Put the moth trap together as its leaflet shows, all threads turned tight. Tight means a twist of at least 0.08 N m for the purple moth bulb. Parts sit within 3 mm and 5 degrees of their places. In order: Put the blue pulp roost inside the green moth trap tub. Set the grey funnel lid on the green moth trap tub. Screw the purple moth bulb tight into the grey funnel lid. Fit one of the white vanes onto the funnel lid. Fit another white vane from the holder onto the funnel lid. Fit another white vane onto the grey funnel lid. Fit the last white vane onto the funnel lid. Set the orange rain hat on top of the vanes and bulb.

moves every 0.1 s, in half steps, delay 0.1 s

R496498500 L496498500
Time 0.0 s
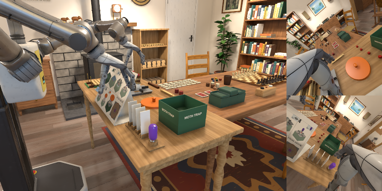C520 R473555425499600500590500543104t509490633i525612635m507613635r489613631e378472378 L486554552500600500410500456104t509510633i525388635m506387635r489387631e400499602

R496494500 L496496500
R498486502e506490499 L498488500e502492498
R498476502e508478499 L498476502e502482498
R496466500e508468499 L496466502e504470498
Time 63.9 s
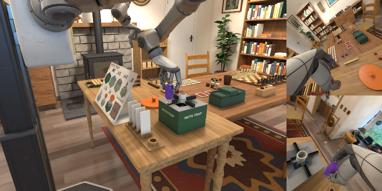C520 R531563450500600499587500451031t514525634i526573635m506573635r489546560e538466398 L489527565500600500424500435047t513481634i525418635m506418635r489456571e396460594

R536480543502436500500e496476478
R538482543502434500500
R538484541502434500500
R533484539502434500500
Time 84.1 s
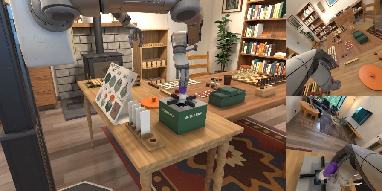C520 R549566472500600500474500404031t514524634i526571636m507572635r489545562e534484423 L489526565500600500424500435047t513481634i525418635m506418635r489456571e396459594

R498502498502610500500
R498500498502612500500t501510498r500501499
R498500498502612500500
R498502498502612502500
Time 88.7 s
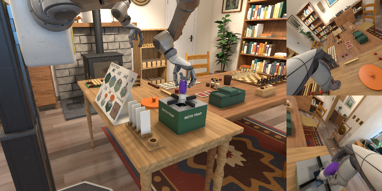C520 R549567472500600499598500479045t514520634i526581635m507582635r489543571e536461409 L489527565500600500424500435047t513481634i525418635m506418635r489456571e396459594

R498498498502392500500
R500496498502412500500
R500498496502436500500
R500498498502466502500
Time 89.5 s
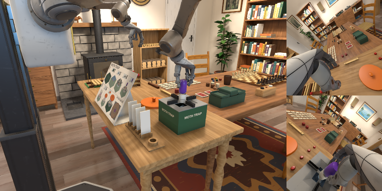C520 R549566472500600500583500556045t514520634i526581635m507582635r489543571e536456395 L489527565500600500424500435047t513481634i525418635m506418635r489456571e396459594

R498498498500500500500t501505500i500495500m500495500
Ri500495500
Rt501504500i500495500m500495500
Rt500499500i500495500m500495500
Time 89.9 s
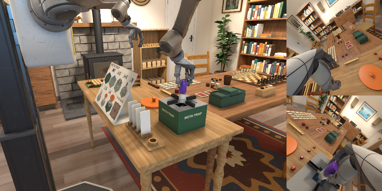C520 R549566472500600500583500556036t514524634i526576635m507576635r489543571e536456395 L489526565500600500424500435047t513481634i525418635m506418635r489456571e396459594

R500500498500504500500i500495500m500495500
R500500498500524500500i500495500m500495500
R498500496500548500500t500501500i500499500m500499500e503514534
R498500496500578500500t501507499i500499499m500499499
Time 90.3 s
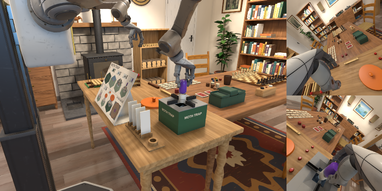C520 R550566472500600500591500541034t514522634i526572636m507572636r489543571e536457397 L489526565500600500424500435047t513481634i525418635m506418635r489456571e396459594

R498500496500600500500t501511498i499496498m500496498r500501497
R498500496500610500500t501513498i499494499m500494498r500500497
R498498496500612498500t501511498i499494499r500500497e495540583
R498498496498614500500t500511498r500500497
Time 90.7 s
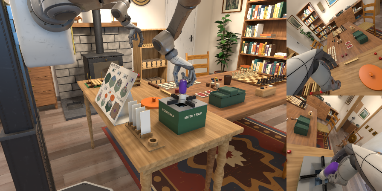C520 R549567472500600501595500469031t514524634i526572635m507572635r489543568e536464411 L489527565500600500424500435047t513481634i525418635m506418635r489456571e396459594

R498498496498614500500t500511498i499494498r500500497
R498500496500612500500t500511498r500500497
R496500496500612500500t500511498r500501497
R496498496500612500500t500511498i499494499r500501497
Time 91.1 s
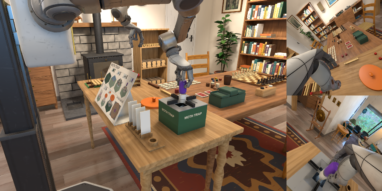C520 R549567472500600500551500414031t514524634i526572635m507572635r489543565e535471419 L489527565500600500424500435047t513481634i525418635m506418635r489456571e396459594

R496498496500612500500t500511498r500501497
R496498496500612500500t500511498
R496498496500610500500t500511498r500501498
R496500496502610500500t500511498
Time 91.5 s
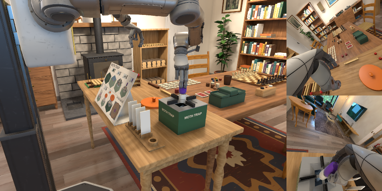C520 R549567472500600499463500407031t514525634i526572636m507572635r489545561e534485423 L489527565500600500424500435047t513481634i525418635m506418635r489456571e396459594

R496500498502610500500t500511498r500502499
R496500498502610500500t500511498
R496500498502610500500t500511498
R498500498502612500500t500511498
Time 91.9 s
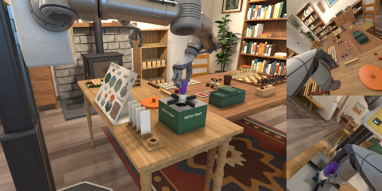C520 R549567472501600500408500461031t514524634i526572636m507572635r489547560e536493413 L489526565500600500424500435047t513481634i525418635m506418635r489456571e396459594

R498500498502612500500t500511497e509520413
R498498498502612500500t500512497
R498498498502612500500t500512497
R500498498502612500500t500512498
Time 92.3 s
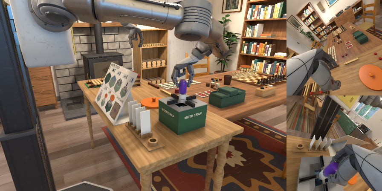C520 R548567473500600499405501530031t514524634i526571635m507571635r489547560e537496399 L489527565500600500424500435047t513481634i525418635m506418635r489456571e396459594

R500500496504612500500t500512498
R500498496504612500500t500512498
R498498496504610498500t500512498
R500498498504590498500t500511498
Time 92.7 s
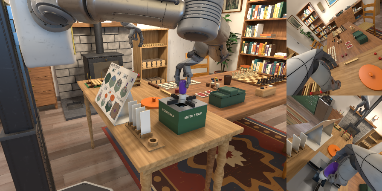C520 R549567472500600499464501593031t514524634i526571635m507573635r489547560e535492373 L489526565500600500424500435047t513481634i525418635m506418635r489456571e396459594

R500498498504566498500t500511498
R500498500502536498500t500511498
Rt500511498
R498500498500502500500t500511498
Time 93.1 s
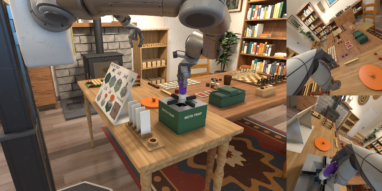C520 R549567473500600500494500600031t514524634i526571635m507572635r489547560e535485370 L489527565500600500424500435047t513481634i525418635m506418635r489456571e396459594

Rt500512497
Rt500509499i499496499m500496499
Rt500503500i500499500m500499500
R498498498500500500500t500499500i500501500m500501500
hold
R498496498t500499500i500501500m500501500
R498484498t500499500i500501500m500501500
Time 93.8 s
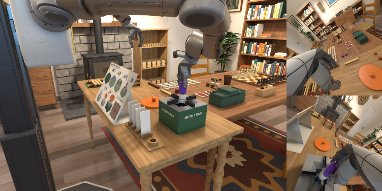C520 R549567473500600500494500600034t514523634i527573636m507573636r489547560e535486370 L489526565500600500424500435047t513481634i525418635m506418635r489456571e396459594

R498466498t500497500i500503500m500503500
R498448498t499495500i500508500m500507500r500499503
R498440498t499497500i499507500r500499506
R498450498t500499500
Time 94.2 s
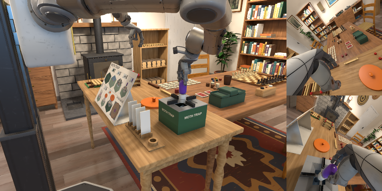C520 R549559473500600500494500600043t513519634i527578636m507578636r489546562e535480368 L489526565500600500424500435047t513481634i525418635m506418635r489456571e396459594

R498466498t500502500r500499506
R498482498r500498505
R500490500r500498504
hold
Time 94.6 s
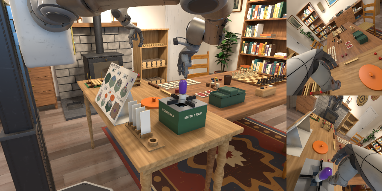C520 R549553472500600500494500600045t514520634i526581636m507581636r489544570e535477368 L489526565500600500424500435047t513481634i525418635m506418635r489456571e396459594

Rr500500501
hold
hold
R496500496500478498500
R496504496500452498500
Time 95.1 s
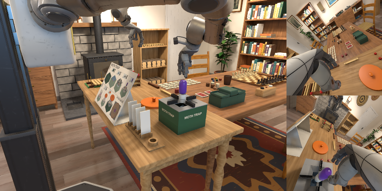C520 R549553473500600500494500600044t514520634i526581636m507581636r489544571e535477368 L489526565500600500424500435047t513481634i525418635m506418635r489456571e396459594

R498508498500424500500
R498510498500402500500
R496510500500390500500
R496508500498388500500
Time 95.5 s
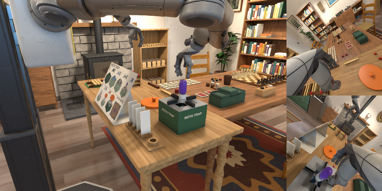C520 R549555472501600500447500585044t514520634i526581636m507581636r489544571e536487374 L489526565500600500424500435047t513481634i525418635m506418635r489456571e396459594

R496506500498388500500
R496506498498388498500
R496508496498388498500
R498508496496388498500
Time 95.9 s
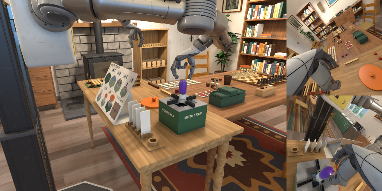C520 R548557472500600502401500510044t514520634i526581636m507581636r489544571e538491401 L489526565500600500424500435047t513481634i525418635m506418635r489456571e396459594

R498508496496388498500
R500506496496386496500
R500506496498386496500e488456577
R500506496498388496500e489444565
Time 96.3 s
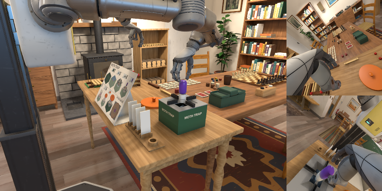C520 R548559472499600501424500435044t514520634i526581636m507581636r489544571e536485417 L489527565500600500424500435047t513481634i525418635m506418635r489456571e396459594

R502506496498388496500
R504506496498388496500
R504508496498386498500
R502508496500388498500
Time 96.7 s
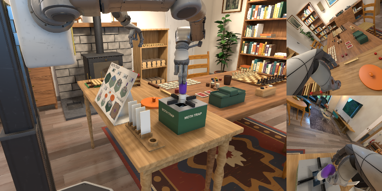C520 R549561472500600500493500400044t514520634i526581636m507581636r489544571e534475423 L489526565500600500424500435047t513481634i525418635m506418635r489456571e396460594

R502508496500388498500
R502506496500388498500
R500506500500388498500
R500508500500388498500
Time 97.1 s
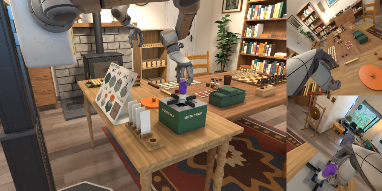C520 R549563472500600500560500420044t514520634i526581636m507581636r489544571e535468419 L489527565500600500424500435047t513481634i525418635m506418635r489456571e396460594

R500506500500388500500
R500508498500390500500
R498506498502390500500
R498508496502392500500
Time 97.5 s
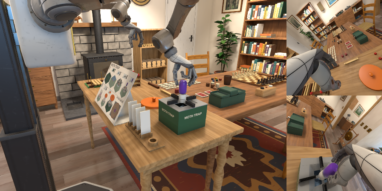C520 R549565472500600499600500498044t514520634i526581636m507581636r489544571e536459405 L489526565500600500424500435047t513481634i525418635m506418635r489456571e396460594

R498506496502410500500
R500504496502436500500
R500500498502466500500
hold
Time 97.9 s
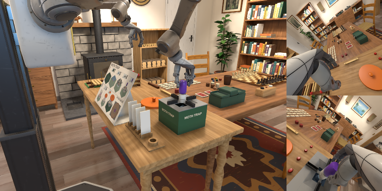C520 R549567472501600499585500553044t514520634i526581636m507581636r489544571e536457395 L489526565500600500424500435047t513481634i525418635m506418635r489456571e396460594

hold
R498500498
Rt500502500i500497500m500497500
Rt501506500i500494500m500494500
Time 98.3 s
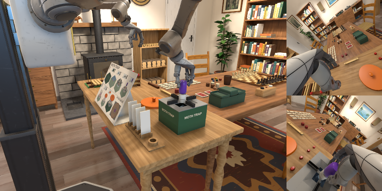C520 R549567472501600500584499555044t514520634i526581636m507581636r489544571e536457394 L489527565500600500424500435047t513481634i525418635m506418635r489456571e396460594

R500498498500498500500i500494500
Rt501505500i500494500m500494500
R500498498500500500500t500500499i500494500m500494500
Rt500500499i500494500m500494500
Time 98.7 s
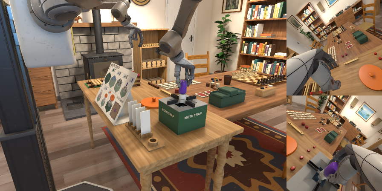C520 R549567472501600500583500556034t514524635i526574636m507574636r489544571e536457394 L489526565500600500424500435047t513481634i525418635m506418635r489456571e396460594

R498500498500504500500t500504499i500498499m500498499
R498500496500522502500t501510499i499498499m500498498r500500499
R498500496500548502500t502515498i499497499m500497498r500500497
R498500496500578502500t501514498i499495499m500495498
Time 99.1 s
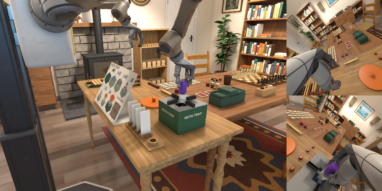C520 R549567472500600500586500550033t514524634i526572636m507573636r489544571e536457395 L489527565500600500424500435047t513481634i525418635m506418635r489456571e396460594

R498500498500600500500t501513497i499494498m500494498r500500497e502532576
R500500498500610498500t501512498i499493498r500500497
R500498498498614498500t501512497m499494498r500500497
R498498496498614500500t501513497r500500497
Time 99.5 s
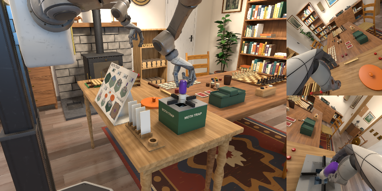C520 R549567472500600501598501478031t514525634i526572635m507573635r489544566e536465410 L489527565500600500424500435047t513481634i525418635m506418635r489456571e396459594

R498500496498614500500
R498500496500614500500t501513498r500501497
R498500496500614500500
R498500496500614500500
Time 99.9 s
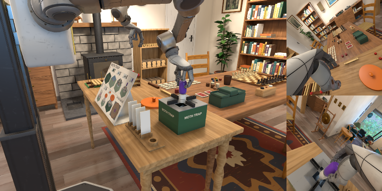C520 R549567472500600501552501414031t514525634i526572635m507573635r489544563e535475420 L489527565500600500424500435047t513481634i525418635m506418635r489456571e396459594

R496500496500612502500t501513497r500501498
R496500496500612502500
R498500496500612500500
R498500496500614500500
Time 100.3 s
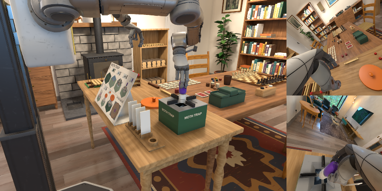C520 R549567472500600500474500403031t514525634i527573635m506572635r489546561e534486422 L489527565500600500424500435047t513481634i525418635m506418635r489456571e396459594

R500500496500612500500
R500500496502612500500t501513497m500497499r500501499
R501500494502614500500e509530441
R499500494502614500500
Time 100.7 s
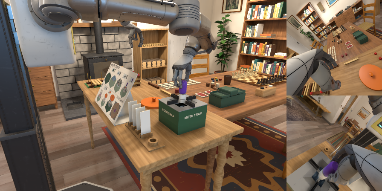C520 R548567473500600500413500452030t514525634i526573635m506570634r489546560e536494414 L489527565500600500424500435047t513481634i525418635m506418635r489456571e396459594

R499500494502614500500
R499500494502614500500
R499498494502612500500
R498498496504612500500
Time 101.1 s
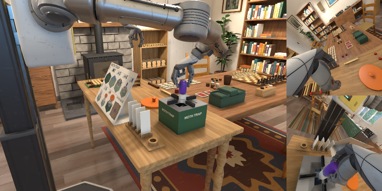C520 R549567472500600499405501530031t514525634i526572635m507572635r489547560e537497393 L489526565500600500424500435047t513481634i525418635m506418635r489456571e396459594

R498498498504614500500
R500498498504614500500
R500498500504610498500
R500496500504590498500
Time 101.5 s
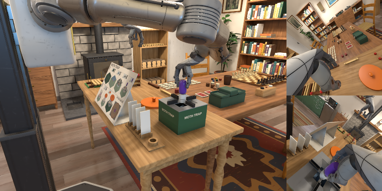C520 R549567472499600498455501589031t514525634i526572635m507574635r489547560e535494373 L489526565500600500424500435047t513481634i525418635m506418635r489456571e396459594

R500496500504566498500
R500496500504538498500t501512498m500493498
R498496500502514500500
hold
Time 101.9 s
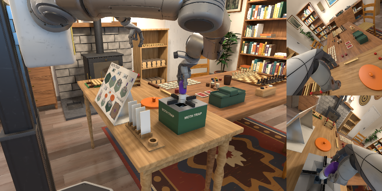C520 R549567472500600500493500600031t514525634i527572635m507573635r489547560e535488369 L489526565500600500424500435047t513481634i525418635m506418635r489456571e396459594

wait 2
Rt501513498m500495499
Rt501513498
R496496498
hold
Rt501513497m500495498
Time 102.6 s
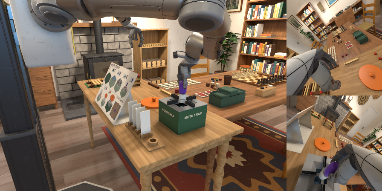C520 R549567472500600500494500600031t514525635i526572635m507573636r489547560e535487369 L489526565500600500424500435047t513481634i525418635m506418635r489456571e396459594

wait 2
Rt501507499i499497499m500497499
Rt500500501i500499500m500500501
Rt500499500i500501500m500501500
R496494500
R496482498t500500499i500501500m500501500
R498466498t500499500i500502500m500501500
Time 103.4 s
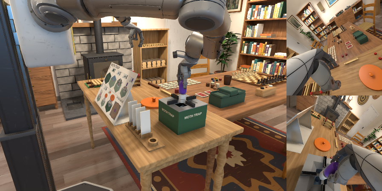C520 R549567473500600500494500600035t514523635i527573635m507574636r489547560e535487369 L489526565500600500424500435047t513481634i525418635m506418635r489456571e396459594

R500450498t499496500i500506500m500505500r500500501
R498442498t499494499i500508500m500508499r500498505
R498450498t500497499i499506500m500506499r500497507
R498464500t500501500r500497507
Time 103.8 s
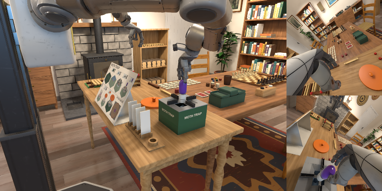C520 R549557472500600500494500600045t513518634i527580635m507580636r489545563e535480367 L489526565500600500424500435047t513481634i525418635m506418635r489456571e396459594

R498482498r500499506
R500490498t500502500r500500504
Rr500500503
hold
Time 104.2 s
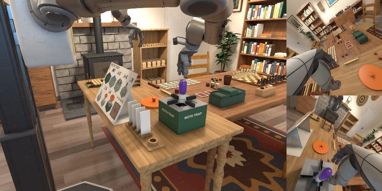C520 R549553472500600500494500600045t514520634i526581635m507582635r489543570e534479367 L489526565500600500424500435047t513481634i525418635m506418635r489456571e396459594

hold
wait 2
R498500498
hold
hold
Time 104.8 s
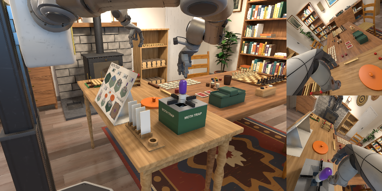C520 R549553472500600500494500600045t514520634i526581635m507582635r489543571e535479367 L489526565500600500424500435047t513481634i525418635m506418635r489456571e396459594

hold
R479502486t500503500i500496500m500497500
R457506469500498500500t501506500i500493500m500493500
R430520450500488500500t502509500i500490500m500490500
R408536437500476500500t502511500i500489500m500489500
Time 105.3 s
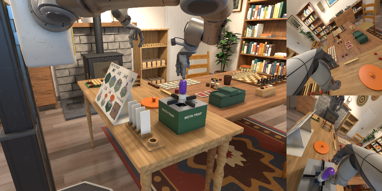C520 R543554469500600500493500600036t514524634i526576636m507577635r489543571e533478362 L489527565500600500424500435047t513481634i525418635m506418635r489456571e396459594

R398548430500470500500t501509500i500495500m500495500
R398550430500468500500t500503500i500495500m500495500
R398552430500466500500t500502500m500497500
R398554432500466502500m500498500
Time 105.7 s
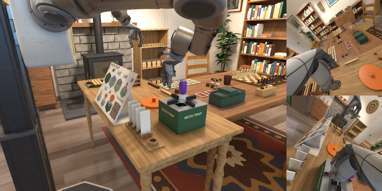C520 R523564454501600501472500596019t516533634i526568636m507568635r489543571e528483350 L489526565500600500424500435047t513481634i525418635m506418635r489456571e396459594

R400556434498470502500t500506499i499496499m499497499r500501498
R409556439498478502500t500501500i500499500m500499500r500500501e484522473
R434546457500488502500t500502500i500499500m500498500r500500501
R460534473t500499500i500502500m500501500
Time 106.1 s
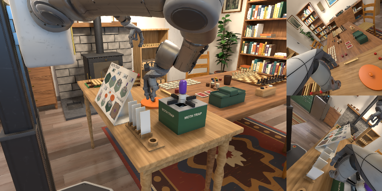C520 R504576442500600501455500589013t516536634i525565635m507566635r489543571e524488344 L489526565500600500424500435047t513481634i525418635m506418635r489456571e396460594

R481520488t500499500i500501500
R492508495498500500500m500501500
hold
hold
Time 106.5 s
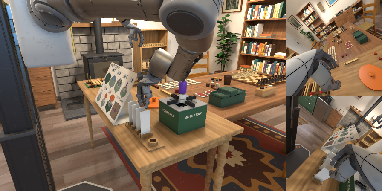C520 R501579439500600500454500589015t516535634i525566635m507567635r489543572e523489344 L489526565500600500424500435047t513481634i525418635m506418635r489456571e396460594

hold
R498510496502494500500
R497522492504490502500
R497534492
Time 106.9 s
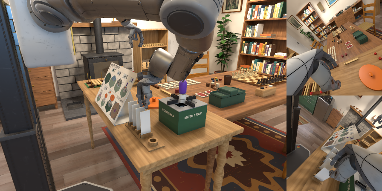C520 R501581439500600501452499587015t516535634i525566635m507567635r489543572e523492343 L489526565500600500424500435047t513481634i525418635m506418635r489456571e396460594

R498542496502498500500
R498538498
R498528500
R498514498
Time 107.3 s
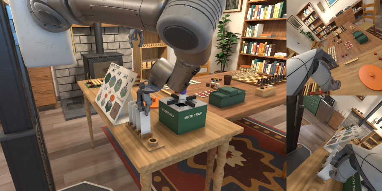C520 R501588438499600502450498587015t516535634i525566635m507567635r489543572e522496343 L489526565500600500424500435047t513481634i525418635m506418635r489456571e396460594

hold
hold
R498498500
hold
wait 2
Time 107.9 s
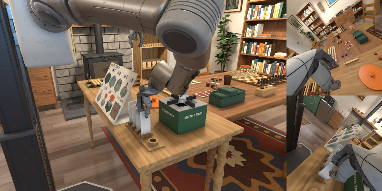C520 R501590438499600502450498587015t516535634i525566635m507567635r489543572e522498344 L489526565500600500424500435047t513481634i525418635m506418635r489456571e396460594

R498498500
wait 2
Ri500498500m500499500
Rt501504500i500495500m500495500
Ri500495500
Ri500495500m500495500
Rt500503501i500495500m500495500
